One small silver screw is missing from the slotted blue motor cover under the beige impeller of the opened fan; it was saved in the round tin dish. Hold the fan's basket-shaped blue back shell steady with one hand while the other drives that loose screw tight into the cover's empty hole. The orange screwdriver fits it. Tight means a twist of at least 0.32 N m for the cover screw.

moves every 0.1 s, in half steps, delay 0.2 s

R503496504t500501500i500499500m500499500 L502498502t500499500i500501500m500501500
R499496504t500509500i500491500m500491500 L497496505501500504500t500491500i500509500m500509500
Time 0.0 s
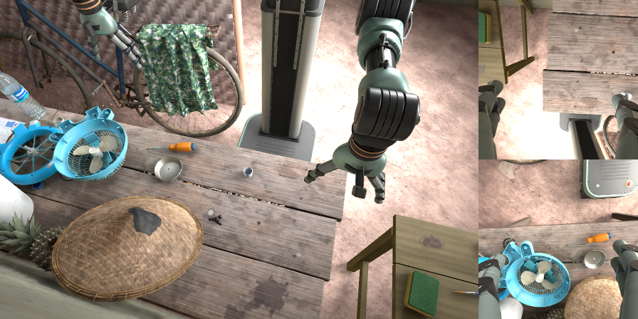C558 R411626414500600500596500472126t500425646i512574647m488574647e395518474 L554641315500600500404500528126t500575645i512426647m488426647e577590391

R497496505t500512500i500488500m500488500e505534530 L490494510501500508500t500488500i500512500m500512500
R497498505500504502500t500511500i500489500m500489500e516574556 L481488520504500513500t500489500i500511500m500511500
R504502501498508502500t500508499i500490499m500490499e531622568 L470482526506500519500t500491500i500511500m500511500
R517508493500514500500t500507500i500489500m500489500 L457478534507500525500t500493500i500511500m500511500
R524514487500520500500t500506500i500489500m500489500 L450476540510500531500t500494500i500511500m500511500
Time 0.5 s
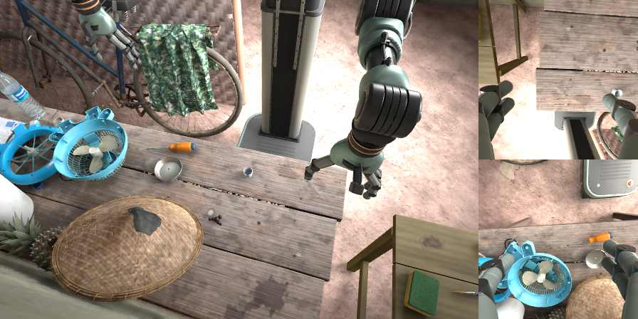C558 R410627414500600500595500469105t500438646i512560647m488560647e398533485 L550639319491600503405491528105t500562646i512440647m488440647e578591393

R531520480500528500500t500506500i500488500m500488500 L445476543510500535500t500494500i500511500m500511500
R534522476500532502500t500507500i500489500m500489500 L444474541511500537500t500494500i500511500m500511500
R540524472500536502500t500508500i500489500m500489500 L443474543511500537500t500493500i500511500m500511500
R542528472500538500500t500508500i500488500m500488500 L441474545511500537500t500492500i500511500m500511500
R542528472500540500500t500509500i500490500m500490500 L439474546511500537500t500491500i500512500m500512500
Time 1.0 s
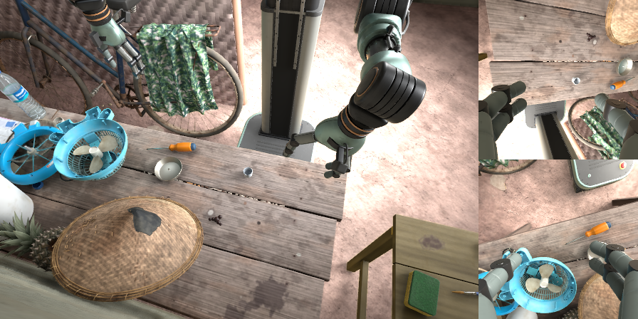C558 R418632408500600500584500446078t500448646i512543647m488543647e417570488 L534632329462592511412460526079t500552646i512456647m488456647e579593398

R540526474500538500500t500509500i500495500m500495500 L443474543510500535500t500491500i500510500m500510500
R538526473500538502500t500509500i500497500m500497500 L450478540510500531500t500491500i500505500m500505500
R540528472500538502500t500510500i500498500m500498500 L457480532509500527500t500491500i500504500m500504500
R540528472498538500500t500504499i500494499m500494499 L470486524506500521500t500497500i500502500m500502500
R538528473498538500500t500513497i500487497m500487497 L480490516503500516500t500492498i500509498m500509498
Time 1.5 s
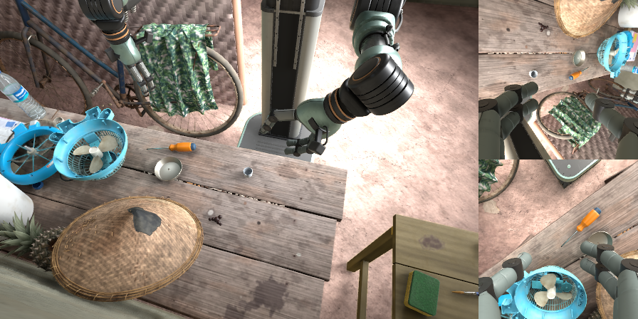C558 R428640400500600501560500420056t500461646i512534647m488534647e438590479 L519626340437576518427435521054t500539646i512468647m488468647e578596404

R537526471500538500500t500504499i500497499m500497499 L490494510501500508500t500496500i500501500m500501500
R540526472500538500500t500501501i500504501m500504501 L497496507t500495500i500499500m500499500
R538526473500538502500
R538528473500538502500 Lt500498500
R538526473500538500500t500499500
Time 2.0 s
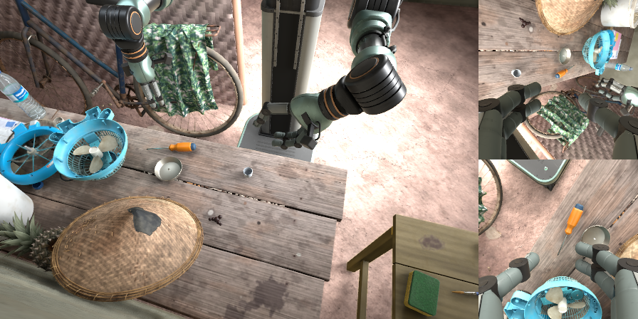C558 R438649392500600501525501403049t500466646i512532647m488532647e456598470 L516625342432571520432430520045t500532646i512470647m488470647e578596406

R538526473498536500500
R533522478498532500500
R527518481500528500500
R520514486500520500500
R515510491500514500500
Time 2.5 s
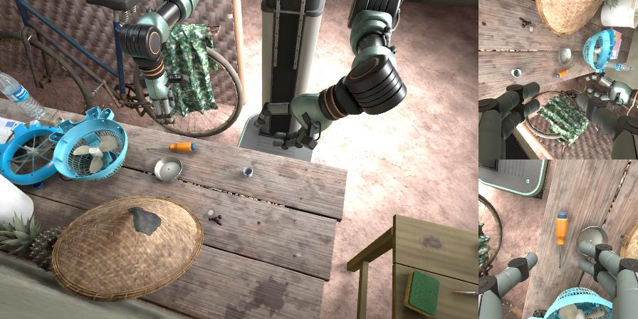C558 R446655386500600500498500400050t500466646i512533647m488533647e468600462 L516625342432571520432430520045t500532646i512470647m488470647e578596406

R509504496500508500500
hold
hold
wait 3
R501498504
L501496504
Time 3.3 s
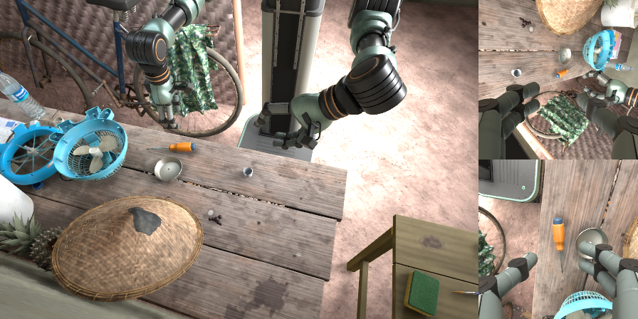C558 R448656384500600501491501400050t500466646i512533647m488533647e470600460 L516625342432571520432430520045t500532646i512470647m488470647e578596406

hold
hold
hold
L502500502
R500508502e500510500 L502508502e501510496
R500522502e500526500 L500522502e501524496
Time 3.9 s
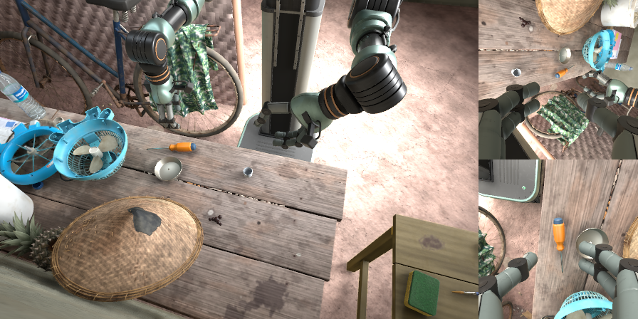C558 R448656384500600501491501400050t500466646i512533647m488533647e470600461 L516625343432571520432430520045t500532646i512470647m488470647e578596406

R500538502e502538500 L500538502e499538496
R500548500e502542498 L500548500e502542498
R500552500e502544500 L500552502e502544498
R502544502e502544500 L500546502e502544498
R502540502e502542500 L500540502e500542498
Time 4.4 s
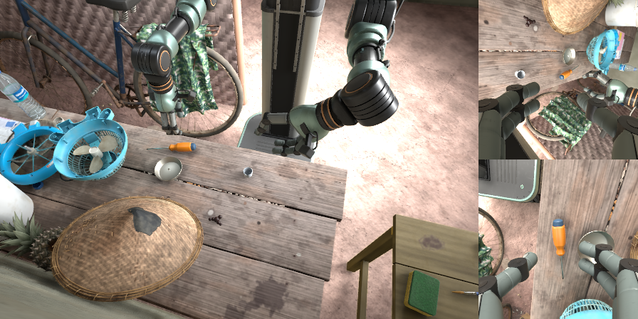C558 R448667384500600501491501400050t500466646i512533647m488533647e470609461 L516635342432571520432430520045t500532646i512470647m488470647e578605407

R500540502e500542500 L502540502e502542498
R500540502e500542500 L502538502e502540498
R500540502e500542500 L500540502e500542498
R500538502e502542500 L500538502e499542496
R500526502e500542500 L500528502e499540496
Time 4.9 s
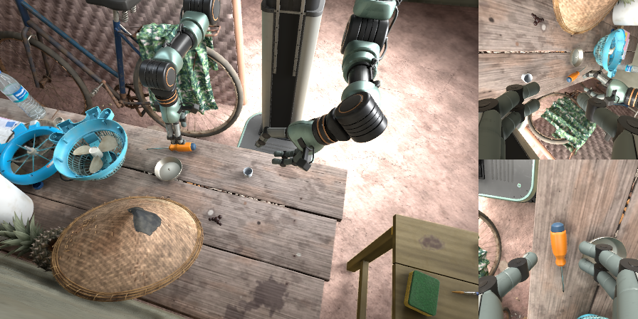C558 R448678384500600501491501400050t500466646i512533647m488533647e470620461 L516647343432571520432430520045t500532646i512470647m488470647e578617407

R500512502e500528500 Le499526496
hold
hold
hold
hold
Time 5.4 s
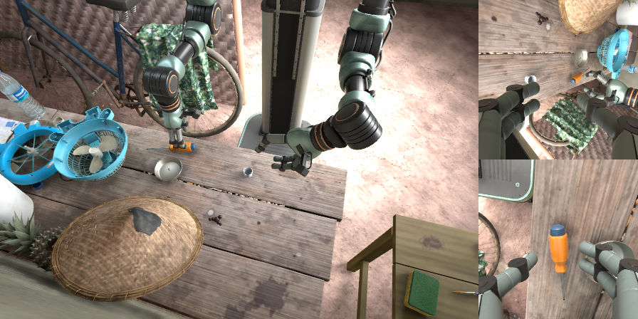C558 R448682385500600501491501400050t500466646i512533647m488533647e470626461 L516650342432571520432430520045t500532646i512470647m488470647e578622406

R500510500t500503500i500497500m500497500
R500522500498498500500t500505499i500496499m500496499
R500534500t500503500i500497500m500497500
R498542500498498500500t500506499i500495499m500495499
R498544500t500500501i500500501m500500501
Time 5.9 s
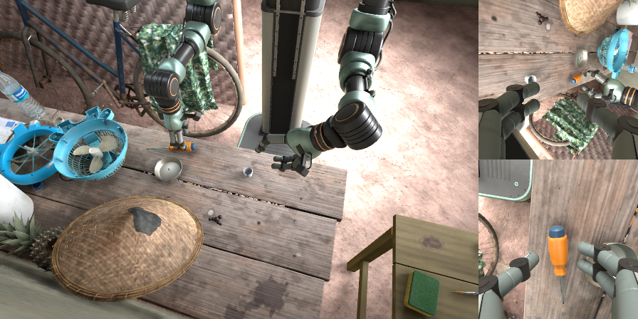C558 R448686384500600500492500400044t500469645i512530646m488530646e470626461 L516650342432571520432430520045t500532646i512470647m488470647e578622406

R500540500500498502500t500499500i500501500m500501500
R500532500
R502522500
R500510502
hold
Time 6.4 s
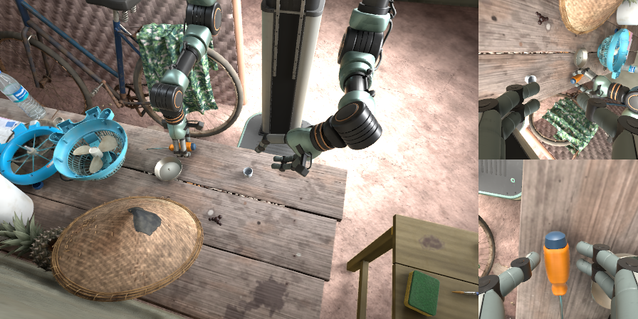C558 R448696384499600500493500400044t500469645i512530647m488530647e471626460 L516650342432571520432430520045t500532646i512470647m488470647e578622406

hold
hold
Rt500505500i500495500m500495500
hold
Ri500495500m500495500
Rt500504500i500495500m500495500
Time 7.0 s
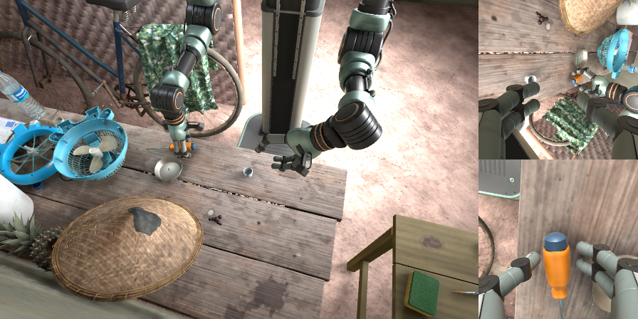C558 R448696384499600500493500400037t500473645i512526647m488526647e471626460 L516650343432571520432430520045t500532646i512470647m488470647e578622406

Rt500504500i500495500m500495500
Rt500504500i500495500m500495500
Rt500504500i500495500m500495500
Rt500502500i500495500m500495500
Rt500505499i500496499m500496499
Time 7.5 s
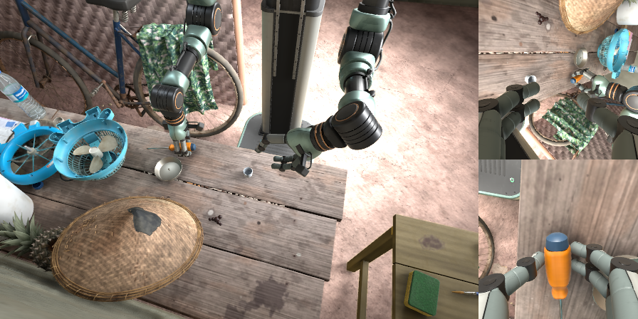C558 R448696384499600500493500400027t500477645i512521647m488521647e471626460 L516650343432571520432430520045t500532646i512470647m488470647e578622406

Rt500518493i500487495m500487495
Rt500530486i500479491m500479491
Rt500533483i500476489m500476489
Ri500475489m500475489
hold
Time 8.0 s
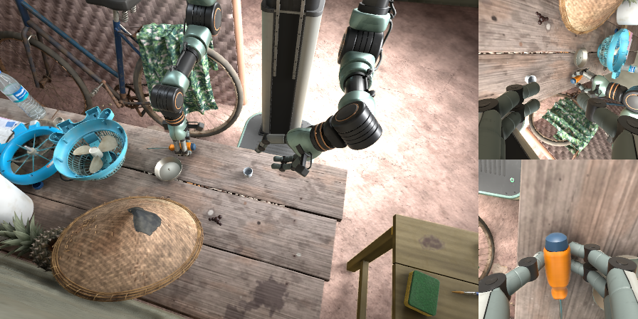C558 R448696384499600500493500400023t500479645i512519646m488519646e471626460 L516650343432571520432430520045t500532646i512470647m488470647e578622406

hold
hold
R502484500 Lt500497500i500502500m500502500
R502468500 Lt500487497i500510498m500510498
R500448502 Lt500496499i500503499m500503499
R502434502500502498500 Lt500486496i500511497m500511497
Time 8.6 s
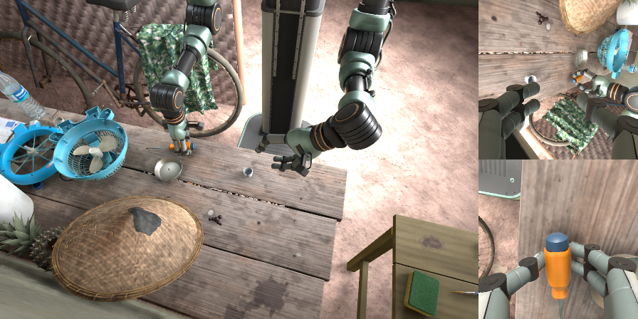C558 R448693384499600500493500400023t500479645i512519646m488519646e471626460 L516650343432571520432430520039t500528645i512472646m488472646e578622406

R507420495501506496500 Lt500503501i500499501m500499501
R516414485505514495500
R529424470510528490500
R541442458516538485500
R550460448519546480500
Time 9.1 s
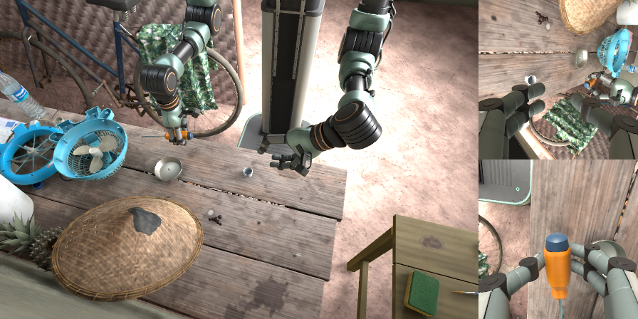C558 R452673380506600504479505402023t500479645i512519646m488519646e471626455 L516650343432571520432430520034t500526645i512475646m488475646e578622406

R552476448519548480500 Li500499500m500499500
R552484448517548481500
R554486448517550481500
R552488450517550481500
R554488448518550478500
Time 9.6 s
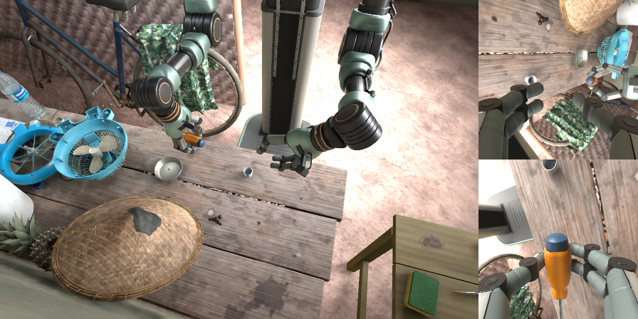C558 R465668367525596513446525420023t500479645i512519646m488519646e472621435 L516650342432571520432430520035t500527645i512474646m488474646e578622406

R554488448518552478500
R552488450517552481500
R550490450517550481500
R552488450517550481500
R554488450517550481500
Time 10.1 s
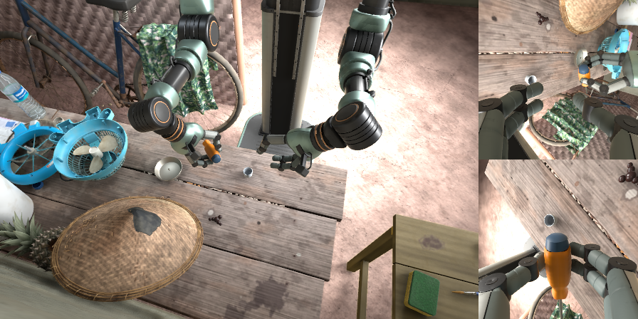C558 R481665351550586511423550461023t500480645i512519646m488519646e471616423 L516650342432571520432430520035t500527645i512474646m488474646e578622406

R554488450516552479500
R550488452517550481500
R549488455517546481500 L498500502
R543490460513540483500 L493506505
R535492467510534488500 L485514507
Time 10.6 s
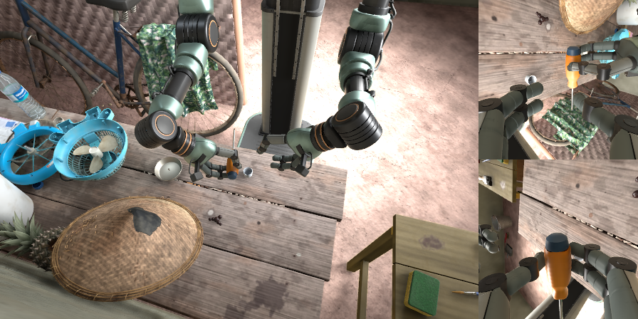C558 R495662338567574498426567505023t500480645i512519646m488519646e472612417 L516651343432571520432430520035t500527645i512474646m488474646e578622407

R523492480507524493500 L477522508
R516494489505516493500 L470528512
R507496495 L468532512500500502500
L470530512
R500498502500502500500 L477524508500500500500
